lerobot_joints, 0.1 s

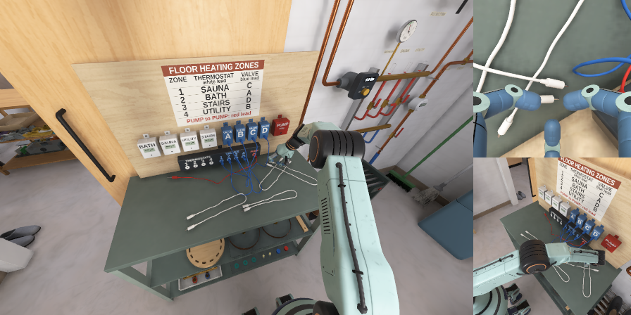R joints 27 52 63 34 52 -84, 645 -222 52, 33 27 -90, 72 55 43, 28, tips 0 -22 133, 19 11 133, -19 11 133. Torso joints 277. Base. Camera 53 186 685, 72 -21 -66, -29 -96 0
{"j1.pos": 26.6, "j2.pos": 52.4, "j3.pos": 62.7, "j4.pos": 34.5, "j5.pos": 52.0, "j6.pos": -83.8, "grip.pos": 20, "thumb_x.pos": 0.0, "thumb_y.pos": -21.7, "thumb_z.pos": 132.9, "index_x.pos": 19.1, "index_y.pos": 10.6, "index_z.pos": 132.7, "middle_x.pos": -19.1, "middle_y.pos": 11.4, "middle_z.pos": 132.9, "t1.pos": 277.2, "forward.pos": 0.0, "left.pos": 0.0, "turn_left.pos": 0.0}

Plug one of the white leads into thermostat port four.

{"j1.pos": 25.8, "j2.pos": 54.8, "j3.pos": 60.5, "j4.pos": 34.9, "j5.pos": 51.9, "j6.pos": -85.5, "grip.pos": 20, "thumb_x.pos": 0.0, "thumb_y.pos": -21.6, "thumb_z.pos": 132.9, "index_x.pos": 19.2, "index_y.pos": 10.9, "index_z.pos": 132.9, "middle_x.pos": -19.1, "middle_y.pos": 11.3, "middle_z.pos": 133.1, "t1.pos": 277.3, "forward.pos": 0.1, "left.pos": 0.0, "turn_left.pos": 0.0}
